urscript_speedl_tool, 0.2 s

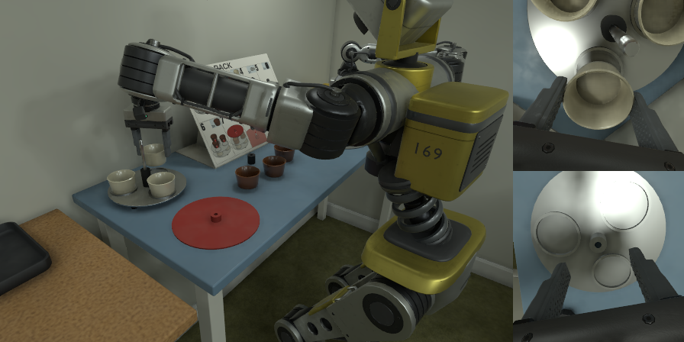R 300 376 1139, 0 100 0, -95 0 30, 65. L -279 378 842, 0 100 0, -99 0 14, 67. Base. Camera 463, 0 46 89, 100 0 0

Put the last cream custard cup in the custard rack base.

speedl(in_tool([0.000, 0.000, 0.000, 0.00, 0.00, 0.00]), a=5) # right
rq_move(104) # right
speedl(in_tool([0.005, -0.001, 0.020, 0.00, 0.00, 0.00]), a=5) # left
rq_move(108) # left
set_base([0.000, 0.000, 0.00])
